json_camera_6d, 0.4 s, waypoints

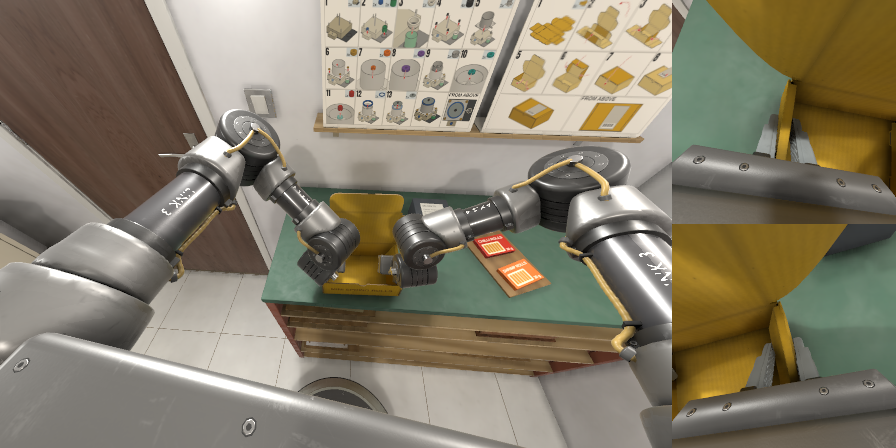R 171 119 673, 4 12 99, 100 6 -5, 27. L -27 115 689, 4 14 99, 100 5 -5, 18. Base. Camera 626, 0 -65 -76
{"right": {"position": [0.171, 0.119, 0.673], "rotation": [0.070, -0.991, 0.118, 0.997, 0.065, -0.051], "gripper": 0.027}, "left": {"position": [-0.027, 0.115, 0.689], "rotation": [0.060, -0.988, 0.142, 0.997, 0.054, -0.050], "gripper": 0.018}, "base": [0.000, 0.000, 0.000]}

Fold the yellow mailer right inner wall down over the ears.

{"right": {"position": [0.182, 0.121, 0.676], "rotation": [0.068, -0.991, 0.118, 0.997, 0.062, -0.052], "gripper": 0.015}, "left": {"position": [-0.026, 0.119, 0.695], "rotation": [0.054, -0.993, 0.105, 0.997, 0.048, -0.056], "gripper": 0.017}, "base": [0.000, 0.000, 0.001]}
